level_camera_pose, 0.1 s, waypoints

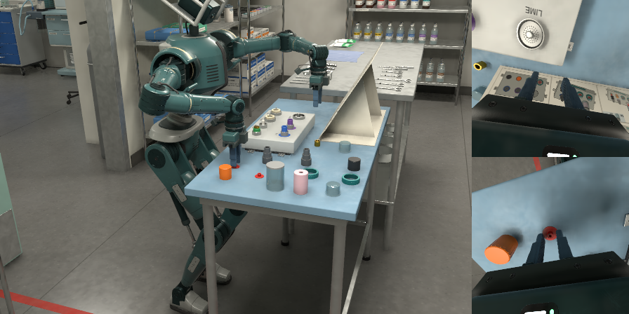R -20 706 1652, 0 100 0, 37 0 93, 24. L 327 614 2049, 0 100 -1, 38 1 93, 46. Base. Camera 728, -1 38 92, 100 3 0
R495676663500600500537500593024 L582653762500600499538501593046 B500500500

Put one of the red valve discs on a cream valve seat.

R495678663500600501538499593023 L582653762500600500537500593047 B500501500
